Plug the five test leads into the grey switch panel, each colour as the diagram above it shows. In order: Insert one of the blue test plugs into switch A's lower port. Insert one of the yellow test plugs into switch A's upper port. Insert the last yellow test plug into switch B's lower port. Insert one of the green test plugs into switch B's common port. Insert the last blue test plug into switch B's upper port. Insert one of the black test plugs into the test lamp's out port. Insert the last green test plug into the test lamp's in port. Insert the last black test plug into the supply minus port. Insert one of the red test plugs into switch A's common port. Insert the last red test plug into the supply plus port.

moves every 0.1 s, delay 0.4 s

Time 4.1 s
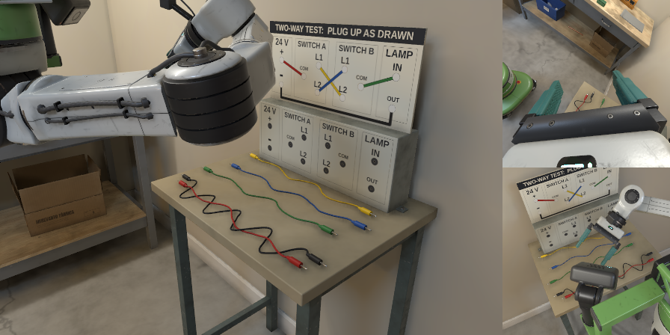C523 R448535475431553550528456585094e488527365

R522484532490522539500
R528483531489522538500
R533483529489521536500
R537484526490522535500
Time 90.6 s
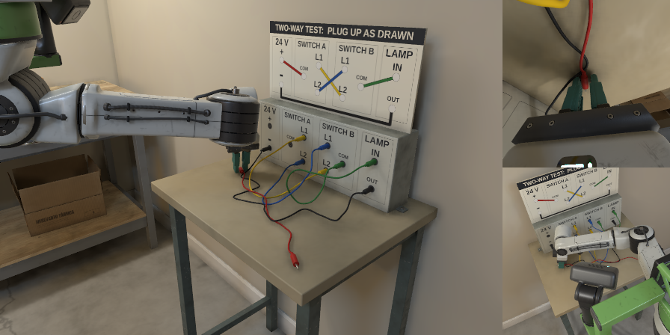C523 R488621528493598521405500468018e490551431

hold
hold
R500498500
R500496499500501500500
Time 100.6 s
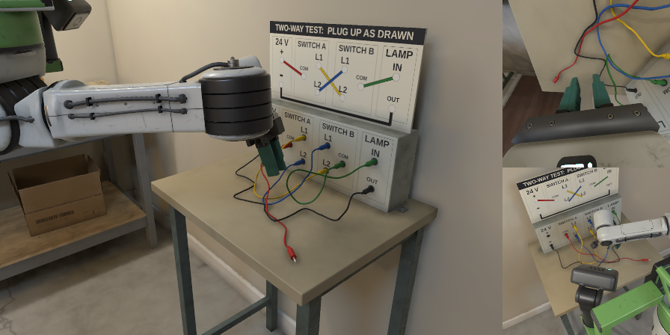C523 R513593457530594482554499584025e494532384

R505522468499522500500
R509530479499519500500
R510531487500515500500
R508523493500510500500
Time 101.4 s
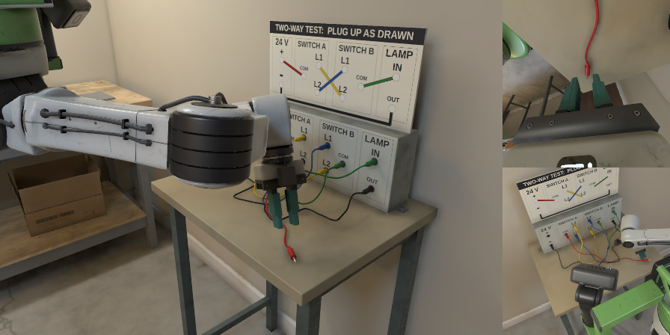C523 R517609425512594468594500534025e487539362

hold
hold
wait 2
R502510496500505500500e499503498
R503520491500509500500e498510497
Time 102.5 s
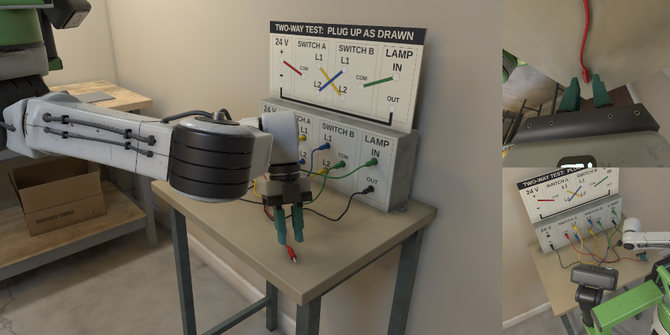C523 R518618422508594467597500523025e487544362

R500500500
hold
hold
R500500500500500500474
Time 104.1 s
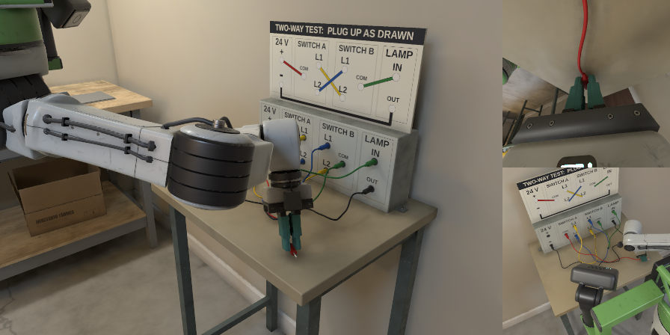C523 R519620422508594467597500523011e486545362

R496471548500474500500
R495477550500474500500
R494485552500474500500
R494488554500474500500e506492537
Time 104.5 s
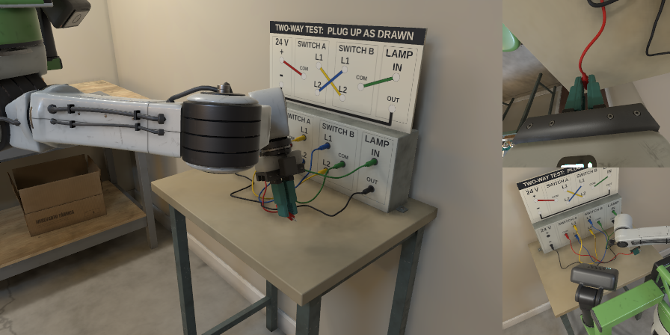C523 R517605437519594471584500554011e490536370

R493492555500475500500e505494538
R492493556501475500500e504499537
R491493557501474500500e502498537
R491494556500474500500e500498538
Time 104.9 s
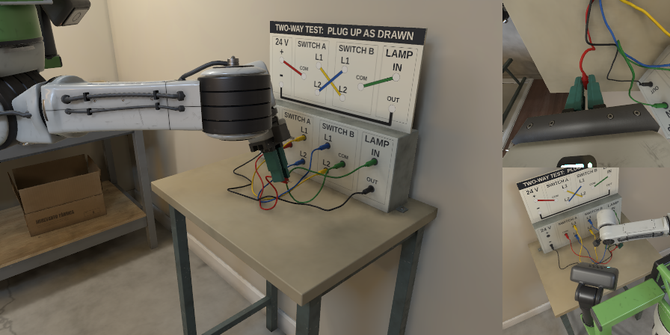C523 R515595458529594480557500582011e494531384

R491493556500474500500e498498539
R491492556500474500500e497499536
R491493556501474500500e495499538
R491494556501475500500
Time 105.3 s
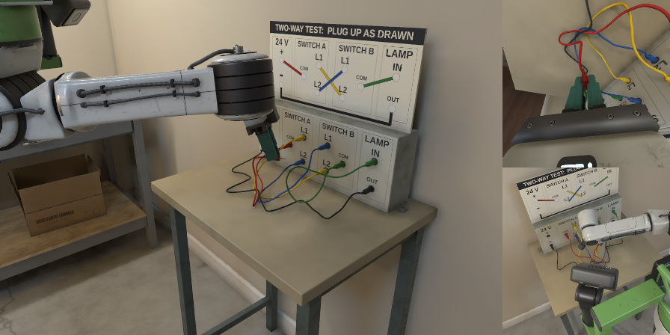C523 R511592483534594493522500598011e495529401

R491494555500475500500
R491497553500476500500
R492503550501477500500e490505534
R496508544501481500500e489505532
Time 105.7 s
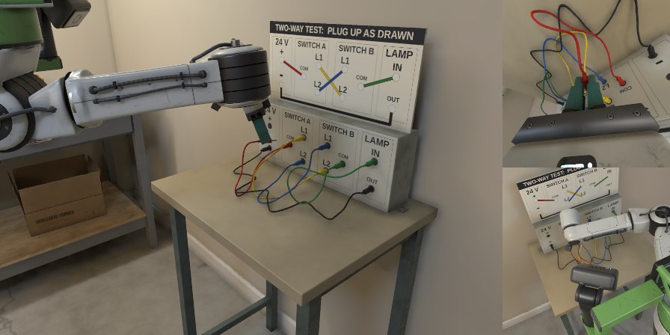C523 R507589507534594506483500598011e494528418

R501511535500487500500
R503510524500492500500
R505506514501496500500
R504503507501498500500
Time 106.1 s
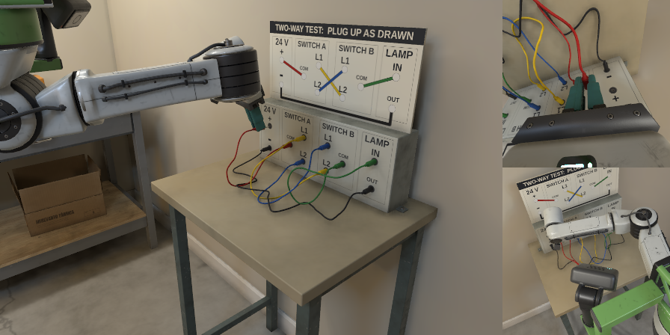C523 R503588530530594517449500586011e490530434

hold
hold
hold
hold
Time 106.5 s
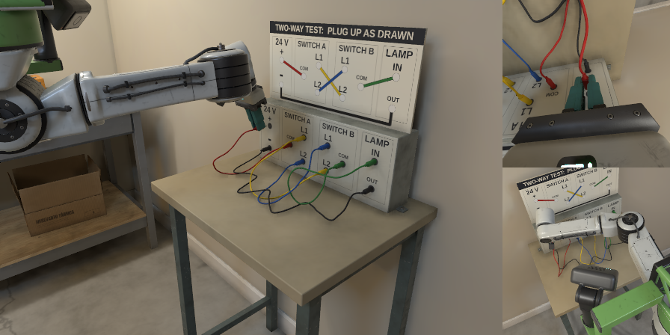C523 R504592542527594522437500578011e486533443

hold
R503500502
R505500504499500500500e497497506
R507499506
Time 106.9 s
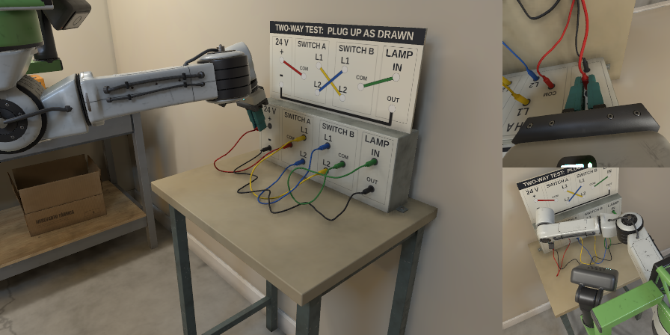C523 R504592543527594522437500577011e486534443

R509499507
R511499508501499499500
R510498508
R509497507502500498500
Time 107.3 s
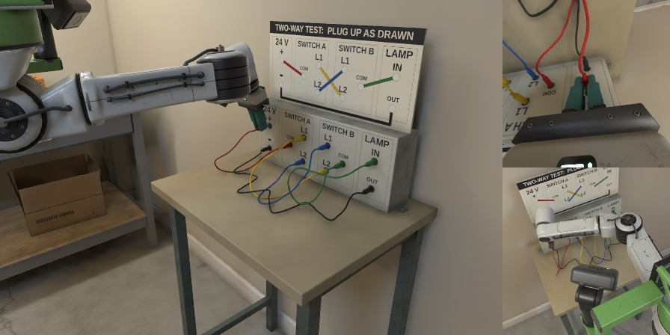C523 R505592543527594522437500577011e485533445

R509497507
R508497506
R507497506
R504498503502500498500
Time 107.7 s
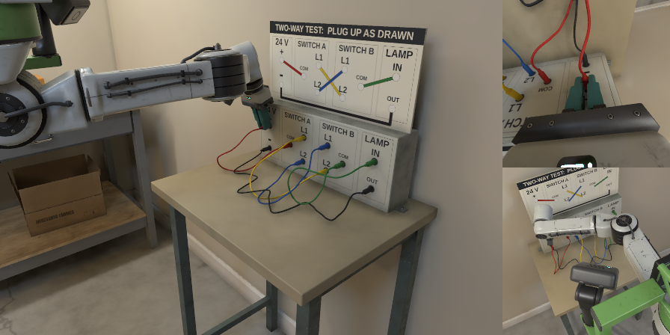C523 R509592546526594521436501577011e483534448

R501499500502500499500
R500499500
hold
hold
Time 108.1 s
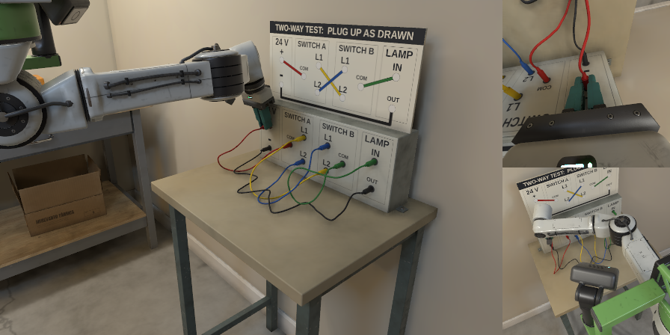C523 R509592547526595520436501577011e483534449

R500499500500500500514
hold
hold
hold
R500499500
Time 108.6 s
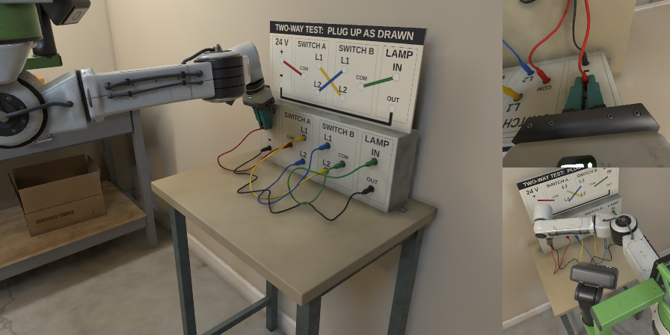C523 R509593547526594521436500577011e483534448

hold
R498497498
R494491495
R487486489e506486488
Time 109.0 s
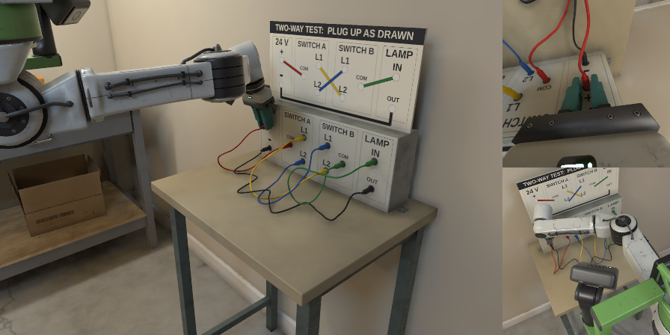C523 R509592547526594521436500577020e483534448

R481483482
R479483475
R480484468
R483487461500500500500
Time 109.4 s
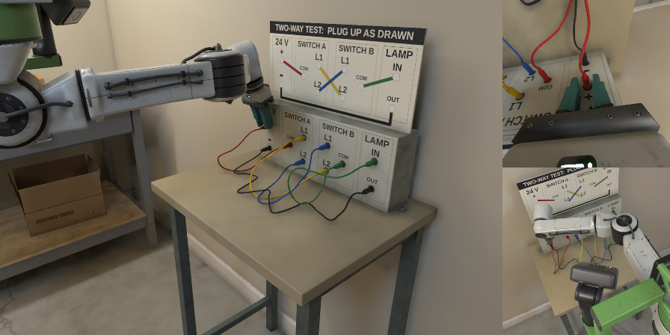C523 R509591546526594521436500577025e484533447

R489488455e513489457
R494488452e511488454
R496489450e508488454
R497490451499501500500
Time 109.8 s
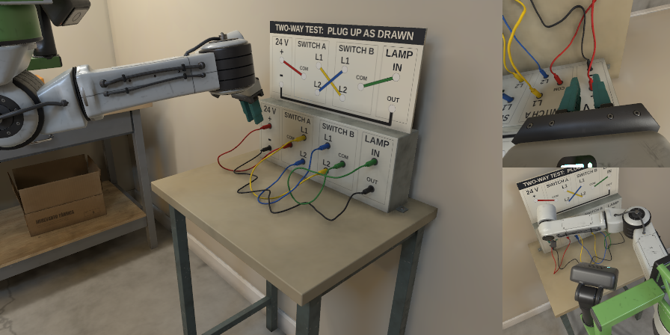C523 R501585537526594522436500577025e489527436

R497489452
R497491458
R498493467
R499495478
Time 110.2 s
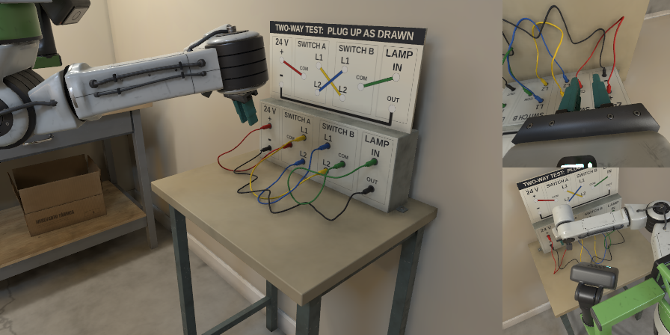C523 R496579515527594522436500577025e493523417

R499497488
hold
R500499499
hold
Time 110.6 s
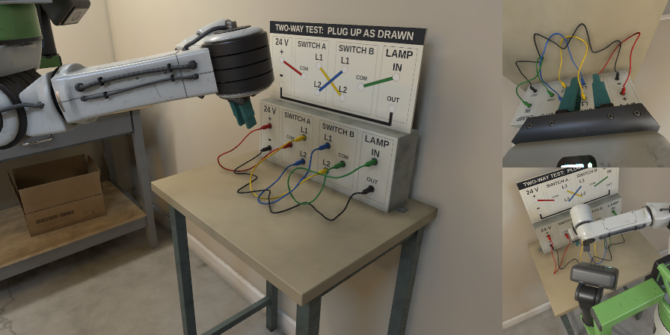C523 R495575498527594521437500578025e494520400

hold
hold
R500500500
hold
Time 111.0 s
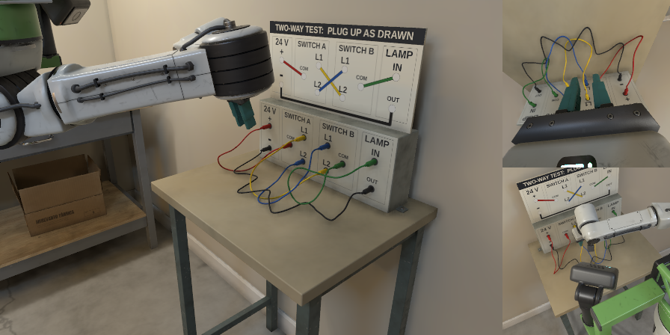C523 R495574495527594521437501578025e494520397

hold
hold
hold
hold
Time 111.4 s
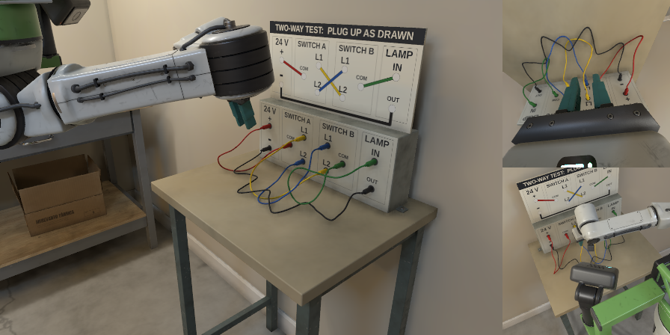C523 R495574494527594521437501578025e494520397

hold
hold
hold
hold
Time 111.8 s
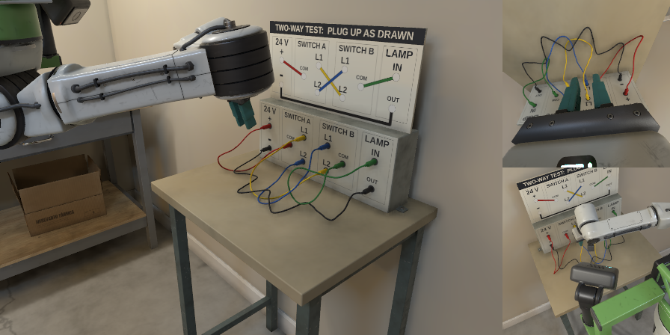C523 R495574494527594521437501578025e494520397

done
